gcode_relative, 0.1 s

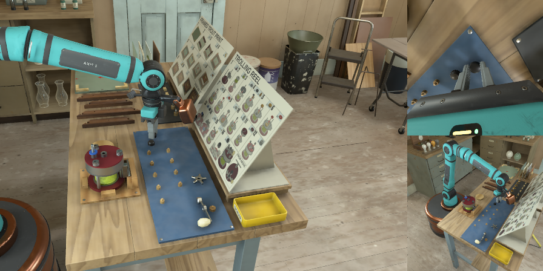R 671 -270 15, 0 0 -100, 75 66 0, 24. Camera 113 -1252 742, 53 65 -54, 80 -60 6

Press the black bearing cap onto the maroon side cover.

G91 G1 X-0.9 Y-0.2 Z6.9 A0.1 B0.1 C0.5 S0.4
